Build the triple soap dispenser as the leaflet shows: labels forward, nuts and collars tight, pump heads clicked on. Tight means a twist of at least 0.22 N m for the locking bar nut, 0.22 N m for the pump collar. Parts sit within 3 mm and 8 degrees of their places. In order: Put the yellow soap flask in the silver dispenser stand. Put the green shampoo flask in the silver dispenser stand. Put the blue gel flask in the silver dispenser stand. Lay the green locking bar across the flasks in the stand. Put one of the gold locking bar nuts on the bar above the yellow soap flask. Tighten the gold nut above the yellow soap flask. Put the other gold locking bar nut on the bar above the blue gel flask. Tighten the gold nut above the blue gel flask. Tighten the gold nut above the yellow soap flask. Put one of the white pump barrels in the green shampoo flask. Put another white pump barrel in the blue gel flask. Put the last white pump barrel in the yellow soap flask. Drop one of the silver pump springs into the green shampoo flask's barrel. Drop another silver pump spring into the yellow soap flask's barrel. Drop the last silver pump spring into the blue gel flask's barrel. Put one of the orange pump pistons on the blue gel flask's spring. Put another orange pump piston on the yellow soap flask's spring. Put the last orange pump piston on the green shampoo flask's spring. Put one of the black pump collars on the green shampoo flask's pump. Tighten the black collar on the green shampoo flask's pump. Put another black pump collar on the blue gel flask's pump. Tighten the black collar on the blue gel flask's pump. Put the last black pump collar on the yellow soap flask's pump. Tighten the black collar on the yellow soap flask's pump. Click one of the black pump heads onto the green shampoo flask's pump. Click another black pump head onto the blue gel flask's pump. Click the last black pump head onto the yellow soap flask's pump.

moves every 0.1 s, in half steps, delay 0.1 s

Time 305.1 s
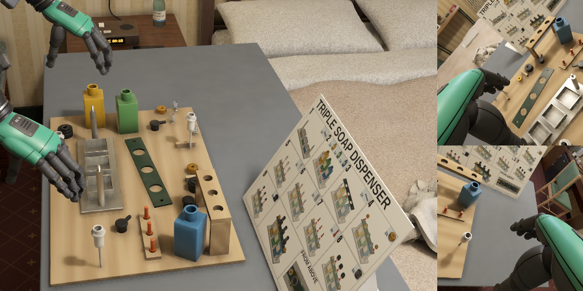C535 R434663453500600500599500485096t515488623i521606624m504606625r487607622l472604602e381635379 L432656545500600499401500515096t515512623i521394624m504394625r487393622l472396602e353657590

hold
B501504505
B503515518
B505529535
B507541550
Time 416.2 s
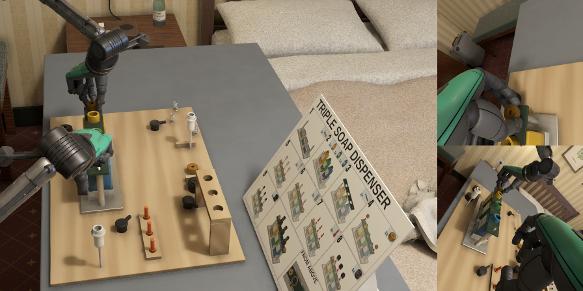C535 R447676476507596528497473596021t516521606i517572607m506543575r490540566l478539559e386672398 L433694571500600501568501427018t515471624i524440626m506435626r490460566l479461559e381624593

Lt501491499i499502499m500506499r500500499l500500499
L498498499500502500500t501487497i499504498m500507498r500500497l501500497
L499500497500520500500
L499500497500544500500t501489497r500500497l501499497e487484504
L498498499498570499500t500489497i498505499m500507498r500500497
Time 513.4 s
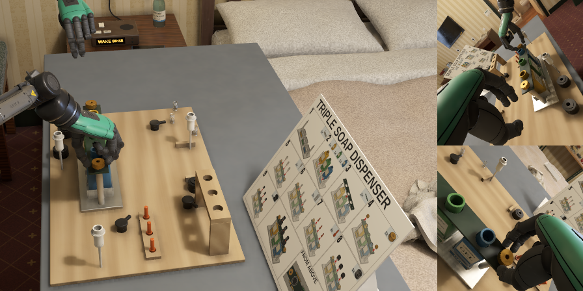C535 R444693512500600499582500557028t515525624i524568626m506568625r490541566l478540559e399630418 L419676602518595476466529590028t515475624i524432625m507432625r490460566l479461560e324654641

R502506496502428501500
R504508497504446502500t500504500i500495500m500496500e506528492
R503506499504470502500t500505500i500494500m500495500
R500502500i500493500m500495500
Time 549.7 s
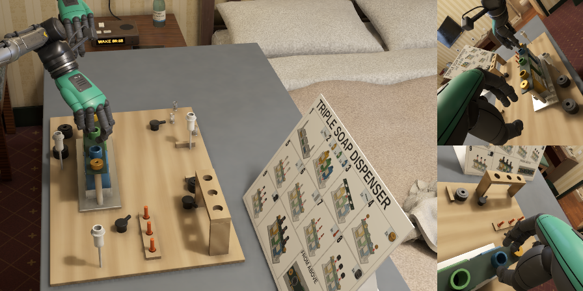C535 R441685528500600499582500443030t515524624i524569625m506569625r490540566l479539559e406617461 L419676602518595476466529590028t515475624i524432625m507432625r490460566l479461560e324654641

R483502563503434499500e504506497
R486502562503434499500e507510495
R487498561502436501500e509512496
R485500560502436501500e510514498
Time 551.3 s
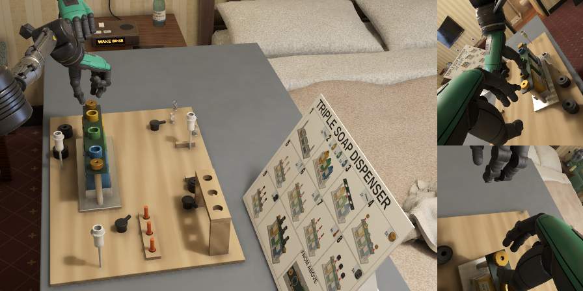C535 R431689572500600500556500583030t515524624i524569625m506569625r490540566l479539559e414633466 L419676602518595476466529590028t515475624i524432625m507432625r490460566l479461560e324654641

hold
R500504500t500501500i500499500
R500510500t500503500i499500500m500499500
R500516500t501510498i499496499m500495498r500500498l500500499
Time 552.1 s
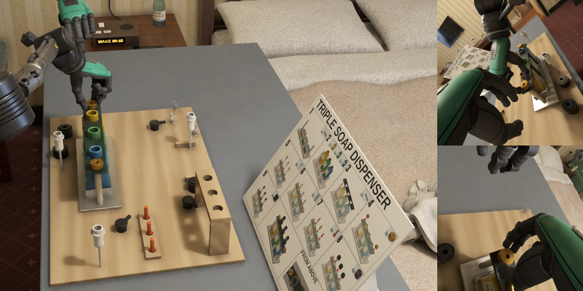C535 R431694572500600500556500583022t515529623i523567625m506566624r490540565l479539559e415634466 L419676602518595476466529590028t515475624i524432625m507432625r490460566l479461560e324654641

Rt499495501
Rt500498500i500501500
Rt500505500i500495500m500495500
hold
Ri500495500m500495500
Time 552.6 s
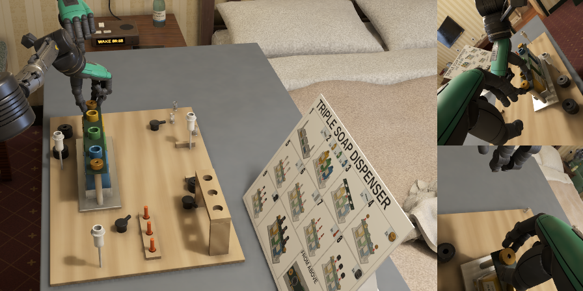C535 R431695572500600500556500583023t515527624i524565625m506566625r490540566l478539560e415635467 L419676602518595476466529590028t515475624i524432625m507432625r490460566l479461560e324654641

Ri500495500m500500499
Rt501506498i499497499m500496498
Rt502518494i498492497m500491496r500500497l501500498
Rt503528489i497487495m499486494
Rt503529489i498485495m499486494r500500497l501500497
Rm499485494r500500497
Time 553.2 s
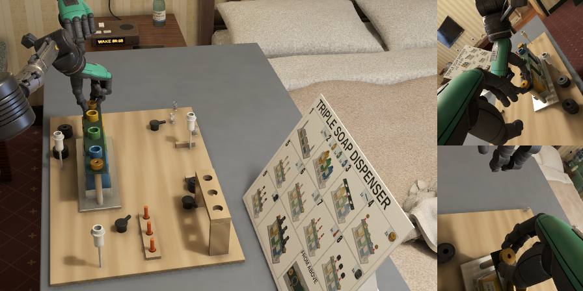C535 R431695572500600500556500583017t515531624i524562625m506563625r490540564l479539558e415635467 L419676602518595476466529590028t515475624i524432625m507432625r490460566l479461560e324654641

Rt502525491i498487496m500487495l501500498
Rt501527489i497487495r500500497l500500498
Rt501525490i497488495l500500498
R501500498500506500500t501527489i498487495r500501497l500500498
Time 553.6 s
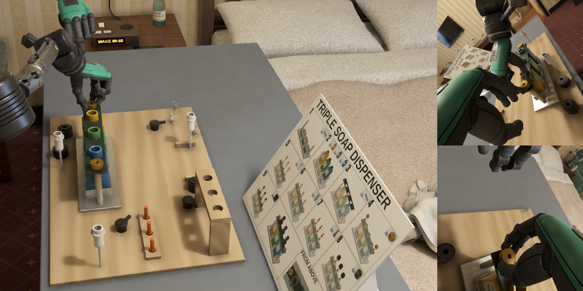C535 R431695572500600500556500583016t517531624i524562625m506563625r490540560l479539555e415635467 L419676602518595476466529590028t515475624i524432625m507432625r490460566l479461560e324654641

R501500498500514500500t501528489i498486495m499486494r500501497l500501498
R501498498500522500500t500524491i498487496m499487495l500501498
R500500500500524500500t500526489i498487495m499486494r500501498l500501498e490480511
R501500498500524500500t501527488m500485493
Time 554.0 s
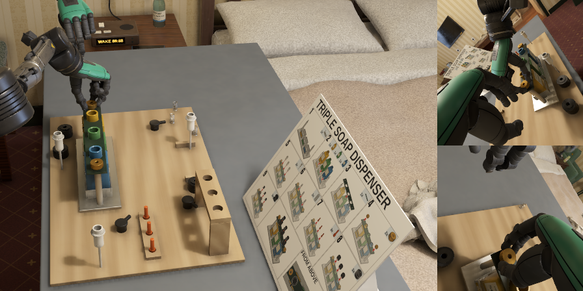C535 R431695572500600500565500576016t516532624i524561625m506563625r490541557l478540552e414634468 L419676602518595476466529590028t515475624i524432625m507432625r490460566l479461560e324654641

R501498498500524500500r499501499l500501499
R502500496500524500500r499502499
R501498498500524500500
R502498496500526500500
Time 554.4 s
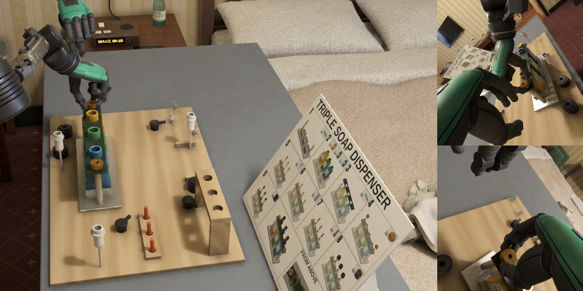C535 R431695572500600501577499564015t513532623i525560624m507564625r490543556l478542551e413631471 L419676602518595476466529590028t515475624i524432625m507432625r490460566l479461560e324654641

R504498497500526500500
R504498497498524499500t506527489m498482492
R504498497498524499500
R505498496500520500500
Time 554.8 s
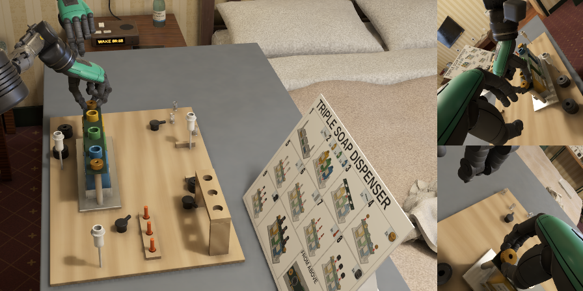C535 R431695572501600500586499550015t511532623i525559624m507565625r490543556l478542551e411629475 L419676602518595476466529590028t515475624i524432625m507432625r490460566l479461560e324654641

R503498495500512500500t509527489i497491497e494492508
hold
hold
hold
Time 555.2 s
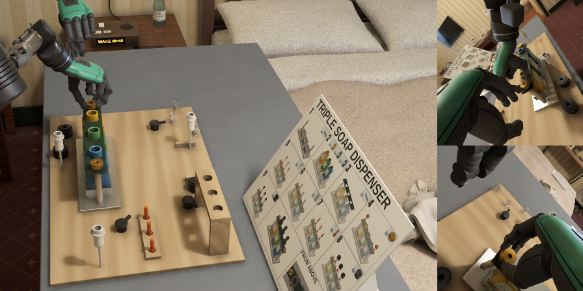C535 R431695572501600500590499544015t512532623i524560625m505564625r490543556l478542551e410628477 L419676602518595476466529590028t515475624i524432625m507432625r490460566l479461560e324654641

R504498497499508502500t509527489i497488495
R504498497499516502500
R502498496500520500500
R502498496500520500500
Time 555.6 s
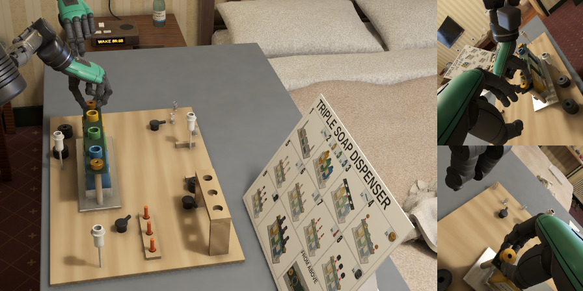C535 R431695572500600500592500538015t511532623i524560624m505563625r490543556l478542551e410628478 L419676602518595476466529590028t515475624i524432625m507432625r490460566l479461560e324654641

R502498496500514500500
Rt511527489
hold
hold
R502498496498510499500
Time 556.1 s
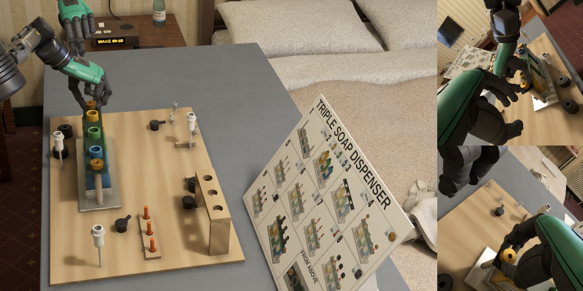C535 R431695572500600501595500532014t511532623i525560624m505564625r490543556l478542551e409628480 L419676602518595476466529590028t515475624i524432625m507432625r490460566l479461560e324654641

R504498497498518499500t512528489
R504498497500520500500
R502498496500520500500
R502498496500514500500t513528488
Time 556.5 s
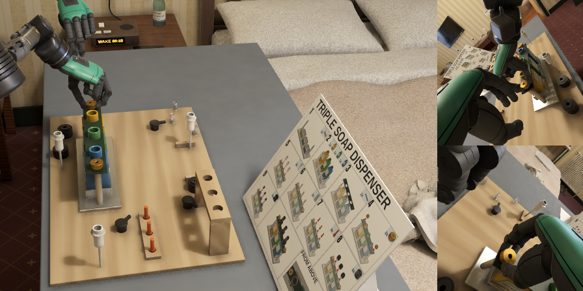C535 R431695572500600500597500524015t511532623i525559624m505564625r490543556l478542551e408627482 L419676602518595476466529590028t515475624i524432625m507432625r490460566l479461560e324654641

hold
hold
R501498498500500500500
Rt514528488
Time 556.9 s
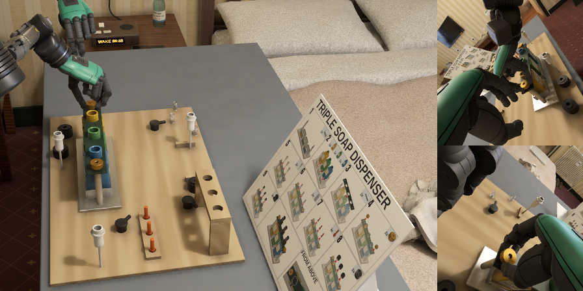C535 R431695572500600500598500519015t511532623i525559624m505564625r490543556l478542551e408627483 L419676602518595476466529590028t515475624i524432625m507432625r490460566l479461560e324654641

hold
hold
R500500500500500500500
Rt515529488i496488495
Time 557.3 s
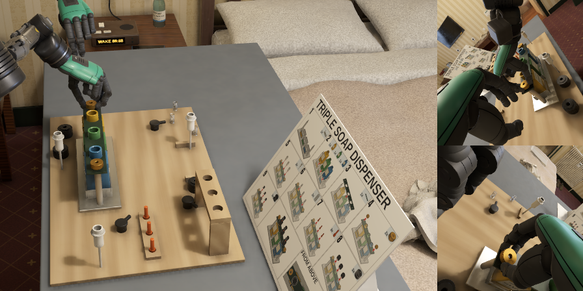C535 R431695572500600500598500520015t512532623i525559624m505564625r490543556l478542551e408628483 L419676602518595476466529590028t515475624i524432625m507432625r490460566l479461560e324654641

hold
hold
Rt513527489i497488496m500484493
Rt496509497i499496499m501492497
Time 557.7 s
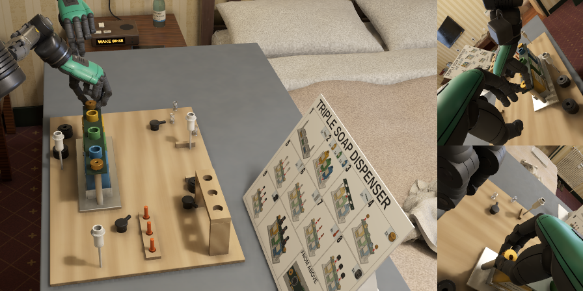C535 R432695573501600500598499520000t528545619i522556623m505561624r490543556l478542551e408628483 L419676602518595476466529589028t515475624i524432625m507432625r490460566l479461560e324654641

Rt486482506i501504501m500503501
Rt486480507i501504501m500506502
Rt486480506i502504500m500506501
Rt486480505i501503500m500505500
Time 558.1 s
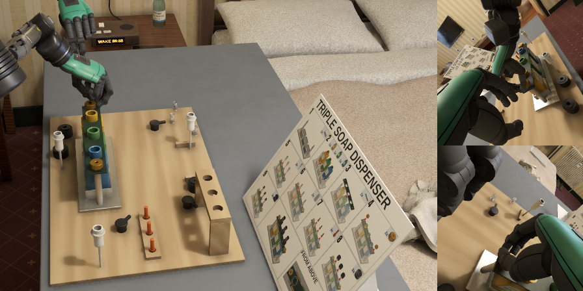C535 R432694573501600501598499519000t526548618i523560624m505563625r490543556l478542551e408628484 L419676602518595476466529589028t515475624i524432625m507432625r490460566l479461560e324654641

Rt487478505i501504500m500504500
R492504489t487473506
Rt485469506
Rt483466506
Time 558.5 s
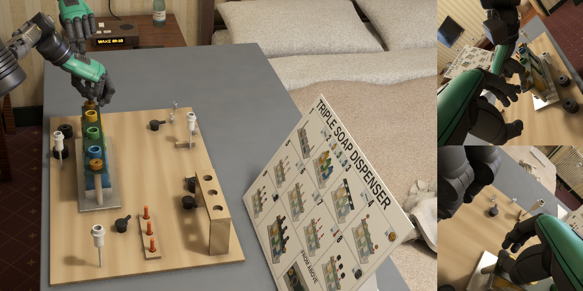C535 R432694574501600501598499519008t525544618i524565624m505568625r490543556l478542551e408628484 L420676602518595476466529589028t515475624i524432625m507432625r490460566l479461560e324654641

Rt481465505
Rt479464504
Rt477463502
Rt475463501
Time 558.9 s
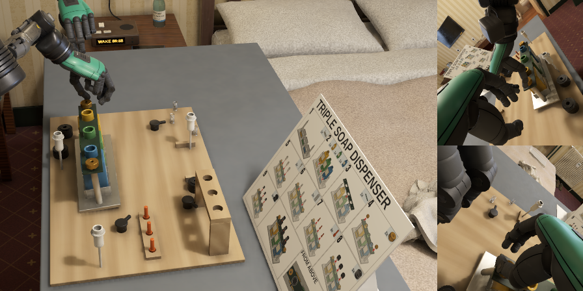C535 R432693574501600502598499519017t524534621i524565624m505568625r490543556l478542551e407627484 L419676603518595476466529589028t515475624i524432625m507432625r490460566l479461560e324654641

Rt470466499
Rt489495499i500501500r500499502l500500501
Rt510518502i500502501r500498504l501498503
Rt516522503i500503501m501500500r501497505l501498505
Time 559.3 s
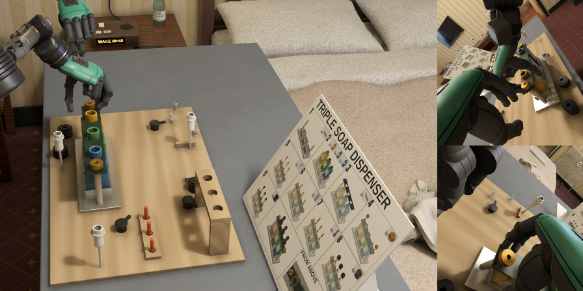C535 R431695572500600501598500519047t499505623i524565624m505568625r490542557l478541552e408628483 L419676601518595476466529590028t515475624i524432625m507432625r490460566l479461560e324654640

Rt512516501r500499506l500499503
Rt506508500l500500502
R499496497t503502500i499502500m500502500r500501503l500500502
R500490496500502500500m500502500r500500502
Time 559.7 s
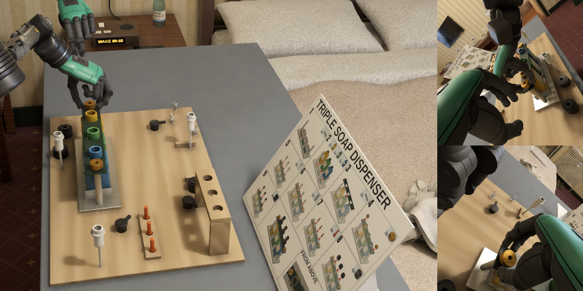C535 R431695572500600500598500520029t514524625i524568625m506568625r490541563l478540556e408628483 L419676602518595476466529590028t515475624i524432625m507432625r490460566l479461560e324654641

R500482491500506500500i500502500r500500502l500500502e505504496
R492476480500506500500e511508483
R482474468499506497500l501500501
R474476450499508497500l501500501
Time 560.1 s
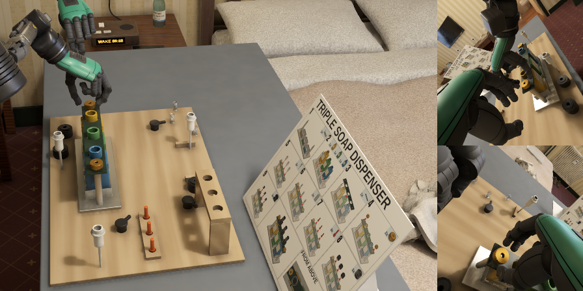C535 R430691569501600500599499516031t515524625i524570625m506570625r490541565l478540558e409628481 L419676602518595476466529590028t515475624i524432625m507432625r490460566l479461560e324654641

R465482437500510496500
R458496424500510496500
R456508419500510496500l500499501
R462512426500510496500e496484455
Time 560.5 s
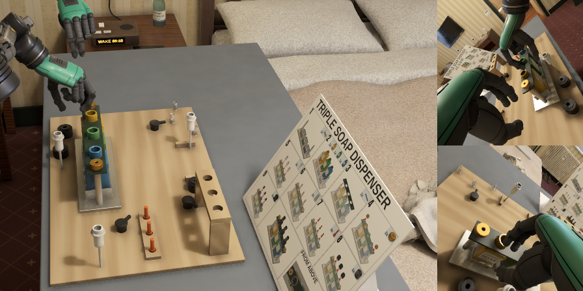C535 R423688555504600501599495509031t515524625i524570625m506570625r490541566l479540559e409624471 L419676602518595476466529590028t515475624i524432625m507432625r490460566l479461560e324654641

R469512441499510497500e492482467
R478510459498508499500e495490479
R484508474498504499500
R493504487
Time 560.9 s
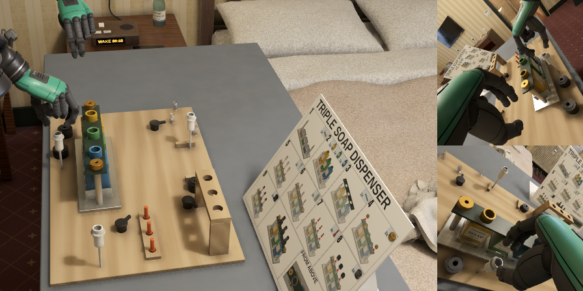C535 R417691544507600501600493503031t515524625i524570625m506570625r490541566l478539560e408621463 L419676602518595476466529590028t515475624i524432625m507432625r490460566l479461560e324654641

hold
hold
hold
R499508502t500502500
R498518504t500501500i500498500m500499500
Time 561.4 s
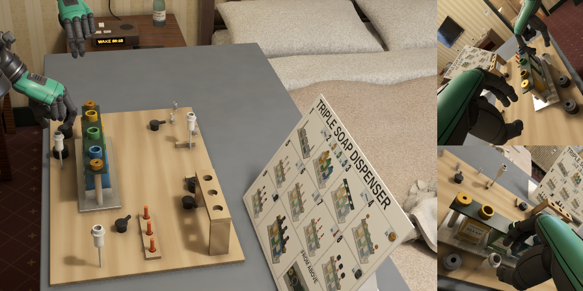C535 R417691543507600500600493503031t515524625i524570625m506570625r490541566l478539560e408621463 L419676602518595476466529590028t515475624i524432625m507432625r490460566l479461560e324654641

R500526504
R500530504m500499500
R498526504
R499516502
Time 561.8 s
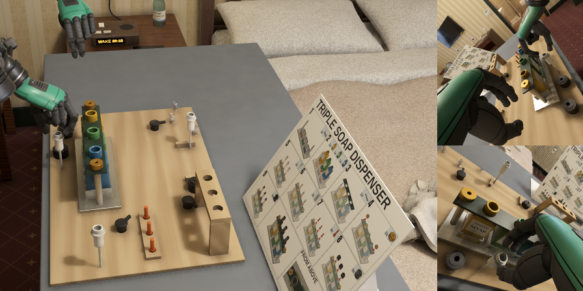C535 R417696544507600500600493503029t515525625i524568625m506569625r490541566l478539560e409623465 L419676602518595476466529590028t515475624i524432625m507432625r490460566l479461560e324654641

R500506500
hold
hold
Rt500506500i500495500m500495500
R500500500
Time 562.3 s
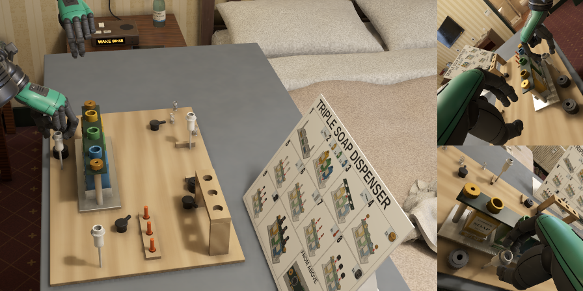C535 R417698544507600500600493503029t515525625i524568625m506569625r490541566l478539560e410624466 L419676602518595476466529590028t515475624i524432625m507432625r490460566l479461560e324654641

Rt500506500i500495500m500495500
Rt500506500i500495500m500495500
Rt500505500i500495500m500495500
Rt500500499i500495500m500501500
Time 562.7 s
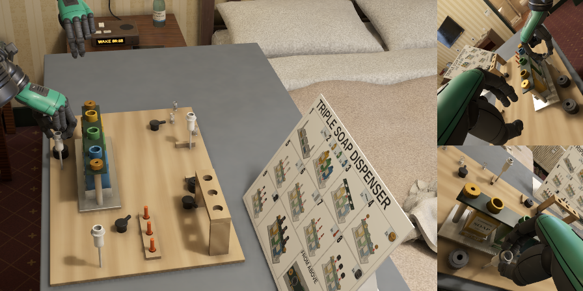C535 R417698544507600500600493503016t515531625i524562625m506563626r490541566l478539560e410624466 L419676602518595476466529590028t515475624i524432625m507432625r490460566l479461560e324654641

Rt500504499i500499500m500499500
Rt500508498i499498499m500497499r500500499l501501499
Rr500500497l501501498
Rl501500497
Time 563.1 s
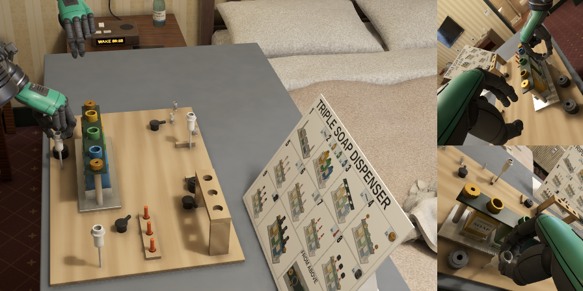C535 R417698544507600500600493503014t515533625i524560626m506563626r490541565l479539560e410624466 L419676602518595476466529590028t515475624i524432625m507432625r490460566l479461560e324654641

Rt501505499r500500497l500500497
hold
hold
hold
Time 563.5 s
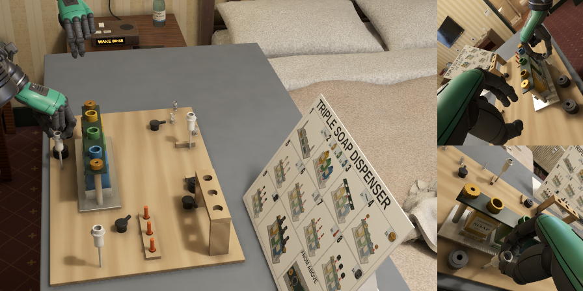C535 R417698544507600500600493503013t515534625i524560626m506563626r490541562l479539556e410624466 L419676602518595476466529590028t515475624i524432625m507432625r490460566l479461560e324654641

R500492500m500496498r500501499l500501499
R501480498
R507460499
R514442498e487478482
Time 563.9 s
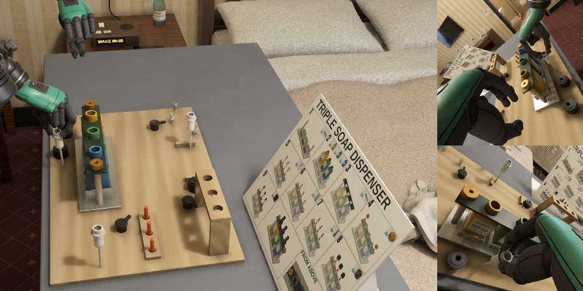C535 R417695544507600500600493503013t515533625i524560625m506562626r490541561l478540555e409623465 L419676602518595476466529590028t515475624i524432625m507432625r490460566l479461560e324654641

R522426496e484474474
R532414494e486478470
R543410495e488482471
R550412494
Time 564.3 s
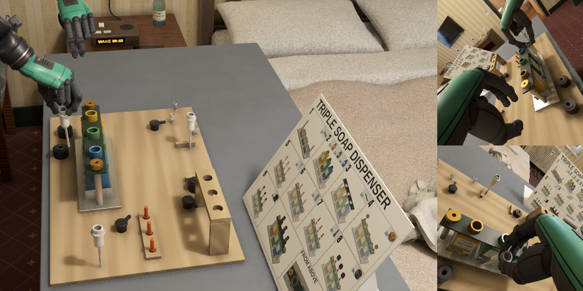C535 R423679544507600500600493503013t515533625i524560625m506562626r490541561l478540555e407619460 L419676602518595476466529590028t515475624i524432625m507432625r490460566l479461560e324654641

R551426493
R551444493
R544468493
R532488494
